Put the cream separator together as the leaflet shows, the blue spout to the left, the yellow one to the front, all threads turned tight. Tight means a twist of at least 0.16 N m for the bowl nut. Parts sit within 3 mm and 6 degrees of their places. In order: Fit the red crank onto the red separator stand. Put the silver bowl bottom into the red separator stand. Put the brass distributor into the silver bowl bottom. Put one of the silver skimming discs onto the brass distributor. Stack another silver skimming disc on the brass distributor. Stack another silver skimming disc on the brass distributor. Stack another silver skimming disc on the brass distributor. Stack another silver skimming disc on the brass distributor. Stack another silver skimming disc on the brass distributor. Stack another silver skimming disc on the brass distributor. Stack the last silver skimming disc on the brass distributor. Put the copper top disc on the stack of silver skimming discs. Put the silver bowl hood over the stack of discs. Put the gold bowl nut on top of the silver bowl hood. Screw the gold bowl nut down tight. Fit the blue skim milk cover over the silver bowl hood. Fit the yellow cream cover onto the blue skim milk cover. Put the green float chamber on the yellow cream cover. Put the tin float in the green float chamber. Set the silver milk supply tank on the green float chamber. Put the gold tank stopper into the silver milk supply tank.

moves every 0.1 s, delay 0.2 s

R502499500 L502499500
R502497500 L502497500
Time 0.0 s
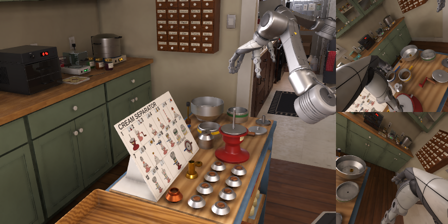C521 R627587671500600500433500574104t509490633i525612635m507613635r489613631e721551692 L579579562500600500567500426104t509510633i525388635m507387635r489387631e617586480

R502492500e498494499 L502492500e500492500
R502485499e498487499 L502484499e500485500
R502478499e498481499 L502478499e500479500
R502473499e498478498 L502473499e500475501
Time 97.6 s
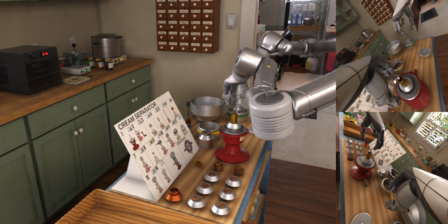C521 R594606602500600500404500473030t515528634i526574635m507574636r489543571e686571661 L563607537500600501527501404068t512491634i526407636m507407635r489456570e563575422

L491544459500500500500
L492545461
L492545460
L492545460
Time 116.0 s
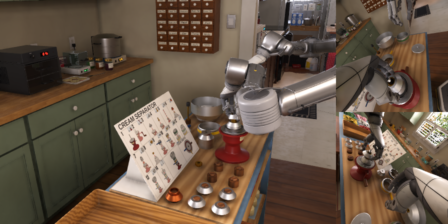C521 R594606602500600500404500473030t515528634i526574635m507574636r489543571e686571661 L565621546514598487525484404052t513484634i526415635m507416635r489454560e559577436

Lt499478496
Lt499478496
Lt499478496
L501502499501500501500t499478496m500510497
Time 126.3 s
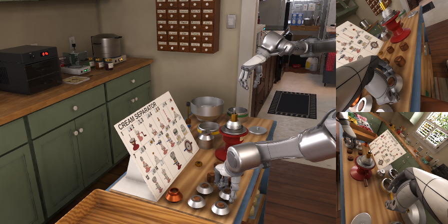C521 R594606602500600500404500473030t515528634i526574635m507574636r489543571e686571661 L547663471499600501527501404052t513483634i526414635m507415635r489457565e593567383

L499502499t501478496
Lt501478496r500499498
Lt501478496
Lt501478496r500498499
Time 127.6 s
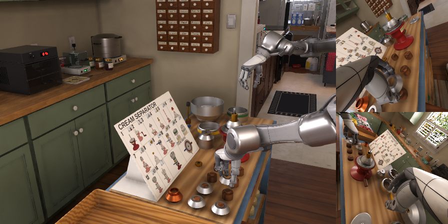C521 R594605602500600500404500473030t515528634i526574635m507574636r489543571e686571661 L548649477501600500526500403052t513483634i526414636m507415635r489453560e592560382

L508467545499500497500t501478496
L509467544499500497500t501478496
L509467544498501497500t501478496
L508467544498501498500t501478496
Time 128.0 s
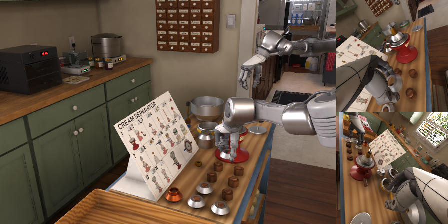C521 R594606602500600500404500473030t515528634i526574635m507574636r489543571e686571661 L551635496505600498527496404052t513483634i526414636m507415635r489453560e585564389

L509467545498500498500t501478496
L509467545498500497500t501478496
L509468545498500497500t501478496
L509470546499500497500t501478496
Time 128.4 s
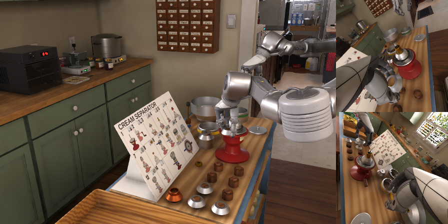C521 R594606602500600500404500473030t515528634i526574635m507574636r489543571e686571661 L554621515508599494526492404052t513483634i526414636m507415635r489453560e573567402

L510475548499500498500t502478496e471497563
L510480549498500498500t502478496e474497566
L510486546498500498500t502478496
L508493538499500498500t502478496i498512498
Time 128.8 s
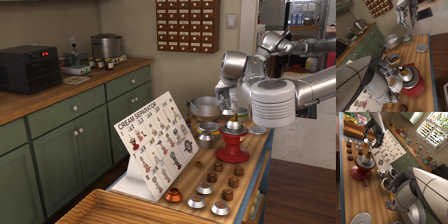C521 R594606602500600500404500473030t515528634i526574635m507574636r489543571e686571661 L557609535512599491526488404052t513483634i526414636m507415635r489453560e562566421

L505498524t502478496
L502500509t502478496
Lt502478496
Lt502478496
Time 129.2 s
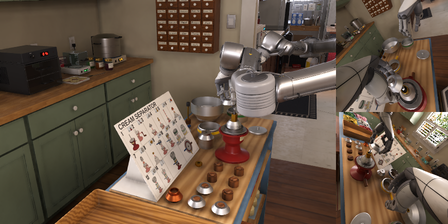C521 R594606602500600500404500473030t515528634i526574635m507574636r489543571e685571661 L560606550515598489525486404052t513483634i526414635m507415635r489453560e556566439

Lt502478496
L504504496499500500500t502478496
L512511490496501499500t502478496
L514520487495501498500t502478496
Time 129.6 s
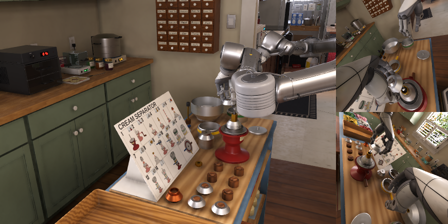C521 R594605602500600500404500473030t515528634i526574635m507574636r489543571e685571661 L560607550515598490525486404052t513483634i526414635m507415635r489453560e556567440

L510527490496500498500t501478496
L504527495498500498500t501478496
L501521498t501478496
L500514499t501478496
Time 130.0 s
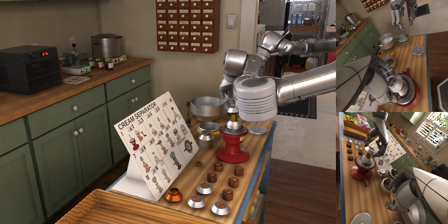C521 R594605602500600500404500473030t515528634i526574635m507574636r489543571e686571661 L564615546517597484524480405052t513483634i526414635m507415635r489453560e556569439

L500508499t501478496
L501505498t501478496
L502502496t501478496
L503501496t501478496
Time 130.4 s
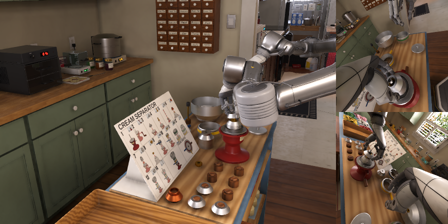C521 R594606602500600500404500473030t515528634i526574635m507574636r489543571e686571661 L564620546518597483524479405052t513483634i526414635m507415635r489453560e557573439

L502501496t501478496
L502502497501500501500t501478496
L501503497502500503500t501478496
L501503498505500506500t501478496
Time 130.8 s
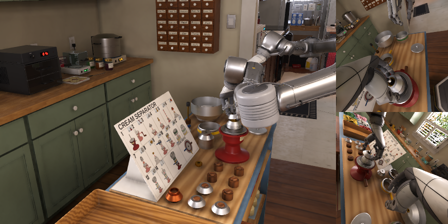C521 R594606602500600500404500473030t515528634i526574635m507574636r489543571e686571661 L565621545517597484524480405052t513483634i526414635m507415635r489453560e557574438

L502503498507500508500t501478496
L501502498506500507500t501478496
Lt501478496
Lt501478496
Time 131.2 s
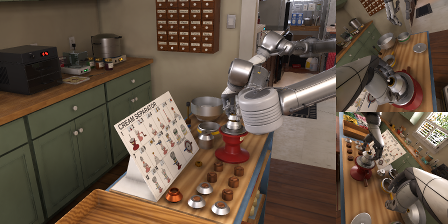C521 R594606602500600500404500473030t515528634i526574635m507574636r489543571e686571661 L565622546508599490525488404052t513483634i526414635m507415635r489453560e559576435

Lt501478496
Lt501478496
L500505498502500502500t501478496
L500512498505500505500t501478496
L501515498506500506500t501478496
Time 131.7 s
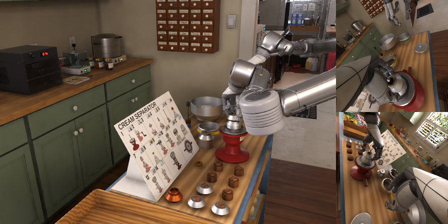C521 R594606602500600500404500473030t515528634i526574635m507574636r489543571e686571661 L565622546507599491526490404052t513483634i526414635m507415635r489453560e559577434

L501513498505500505500t501478496
L501509499t501478496
L500505499501500501500t501478496
Lt501478496
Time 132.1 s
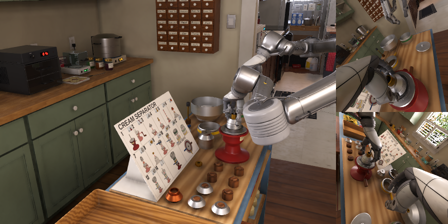C521 R594605602500600500404500473030t515528634i526574635m507574636r489543571e686571661 L565626546500600498526498404052t513483634i526414635m507415635r489453560e562583432

Lt501478496
Lt501477496
Lt500489499i499506500m500505499
Lt500501500i500501500m500501500
Li500499500m500499500
hold
L500501498500499500500t500499500i500499500m500499500
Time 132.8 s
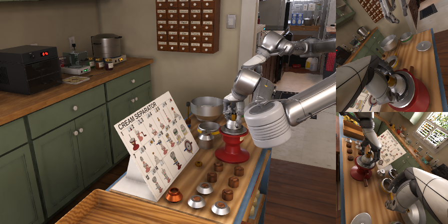C521 R594606602500600500404500473030t515528634i526574635m507574636r489543571e686571661 L565627546499600499526499404054t513485634i526414636m507414635r489453560e563585431

Lt500501500i500499500m500499500
L500493498500500500500t499505500i500495500m500495500
L500480499t499507500i500493500m500493500r500502505
L499465497t499505500i500495500m500495500r500503507
L498454495t500502500i500499500r500503507
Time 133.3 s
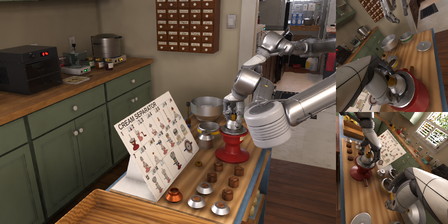C521 R594606602500600500404500473030t515528634i526574635m507574636r489543571e686571661 L564626546499600498527499404059t512487634i526412635m507412635r489453560e563584431

L493455487r500501506
L486464475e496467488
L480482464e503474475
L476503458r500500501e510488468
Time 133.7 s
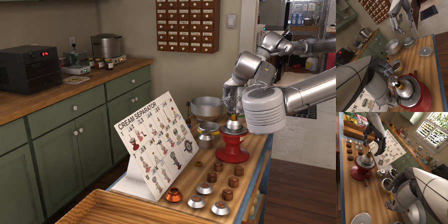C521 R594606602500600500404500473030t515528634i526574635m507574636r489543571e686571661 L563610544498600498527499404068t512491634i526407635m507407635r489457568e560573430

L475521457501500499500r500500501e514498469
L475530459
L477533461
L478534462
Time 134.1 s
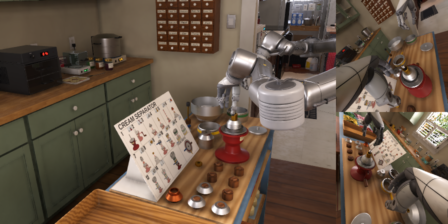C521 R594605602500600500404500473030t515528634i526574635m507574636r489543571e686571661 L554608528499600499527499404068t512491634i526407635m507407635r489457571e566565413

L478535462
L479535462501500500500
L479535462
L478535462
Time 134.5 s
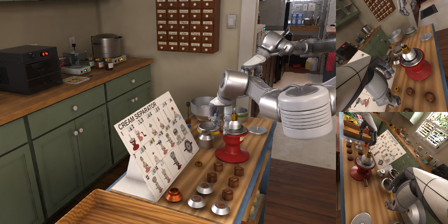C521 R594606602500600500404500473030t515528634i526574635m507574636r489543571e686571661 L545622513499600499527500404068t512491634i526407635m507407635r489456571e574565401

L478535462
L478535462
L479534463501500500500
L479533465
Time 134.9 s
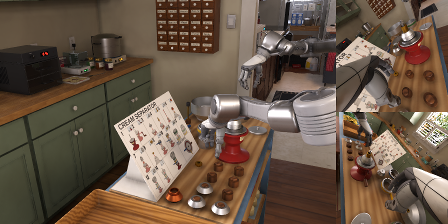C521 R594606602500600500404500473030t515528634i526574635m507574636r489543571e686571661 L536637497500600500527501404068t512491634i526407635m507407635r489456571e580565394

L482528469
L486522476
L491514484
hold
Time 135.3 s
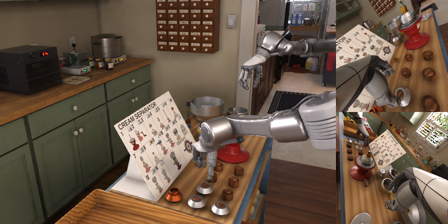C521 R594606602500600500404500473030t515528634i526574635m507574636r489543571e686571661 L528650483500600502527502404068t512491634i526407635m507407635r489456571e582566392

L499502497
L500501498
hold
L502506498
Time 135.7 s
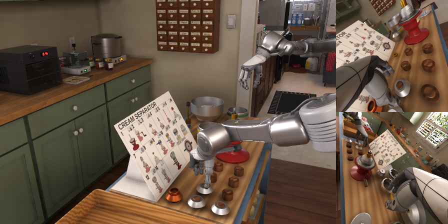C521 R594606602500600500404500473030t515528634i526574635m507574636r489543571e686571661 L526653480500600501527501404068t512491634i526407636m507407635r489456571e582567392

L505515499
L506521499
L503521499e497512507
L501517499e496509507
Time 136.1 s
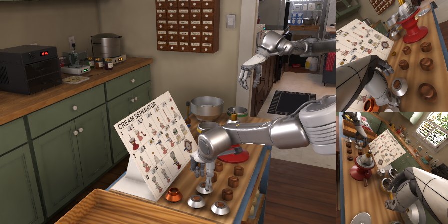C521 R594606602500600500404500473030t515528634i526574635m507574636r489543571e686571661 L528657480500600501527501404068t512491634i526407635m507407635r489456571e583569392

L499513499
L500509498
hold
hold
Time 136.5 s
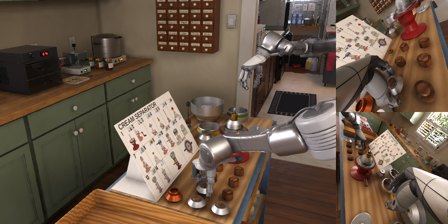C521 R594606602500600500404500473030t515528634i526574635m507574636r489543571e686571661 L528663480500600501527501404068t512491634i526407636m507407635r489456571e582572393

L500501498
hold
Lt500497500i500503500m500504500
L499501499t501494500i500507500m500507500
Lt502491500i500505500m500505500
Lt501496500i500505500m500505500
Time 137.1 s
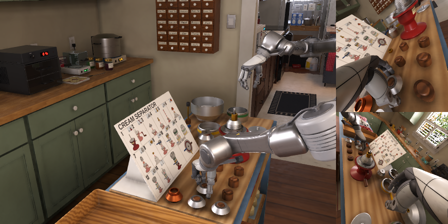C521 R594606602500600500404500473030t515528634i526574635m507574636r489543571e686571661 L528663480500600501527501404065t512490634i526409636m507409635r489456571e582573393

Lt501497500i500505500m500505500
Lt500497500i499503500m500503500
Lt501487499i499505500m500505499r500500497
Lt501478497i499508499m500507498
Lt501478496i499509498m500508497r500500497
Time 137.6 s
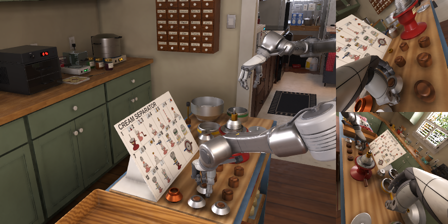C521 R594606602500600500404500473030t515528634i526574635m507574636r489543571e686571661 L528663480500600501527501404055t513486634i526415636m507415636r489456571e582573394

Lt501477496i499513498m499512497r500500497
Lt501478496r500500497
Lt501478496r500500497
Lt501478496r500499497
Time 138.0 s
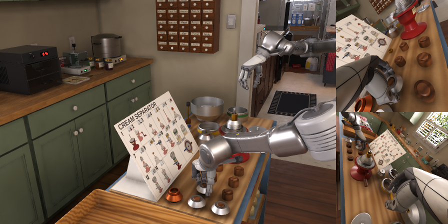C521 R594606602500600500404500473030t515528634i526574635m507574636r489543571e686571661 L528663480500600501527501404052t513483634i526414635m507415635r489456568e582573394

L500496498t501478496m500511498r500499497
L500488498t501478496r500499497
L500478500t501478496r500499497
L503471504t501478496
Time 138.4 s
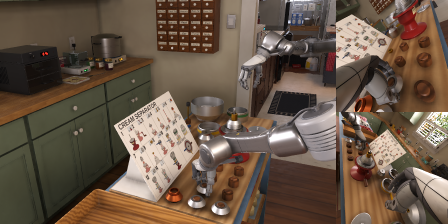C521 R594606602500600500404500473030t515528634i526574635m507574636r489543571e686571661 L528663480500600501527501404052t513483634i526415635m506415635r489456564e582573393

L507467514500501499500t501478496r500499498
L513467527499501497500t501477496r500499499
L517467536498500497500t501477496
L519467540498500497500t501477496
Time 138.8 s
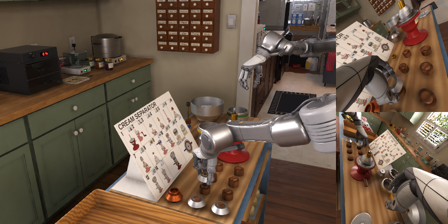C521 R594606602500600500404500473030t515528634i526574635m507574636r489543571e686571661 L529651483500600501526501404052t513484634i526415635m507415635r489454561e582567392

L520467539498500497500t501477496
L520466539498500497500t500477496
L519466538498500497500t500477496
L520467539498500497500t500477496
